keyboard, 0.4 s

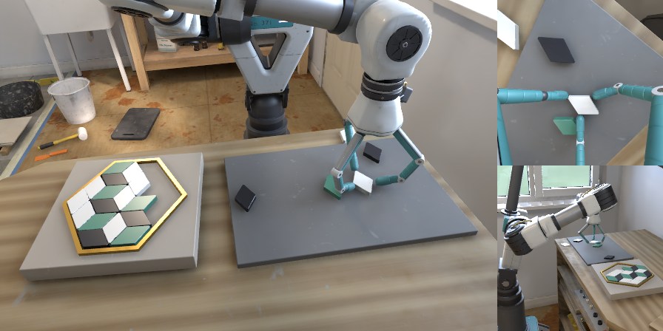R 191 461 483, 0 100 0, 18 0 -98, 49, tips 0 -30 169, 26 16 169, -27 16 169. Base. Camera 458, -3 63 77, 100 5 0

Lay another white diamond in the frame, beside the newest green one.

> a1 x15 thumb 0 8 -1 index -8 -3 0 middle 7 -3 -2
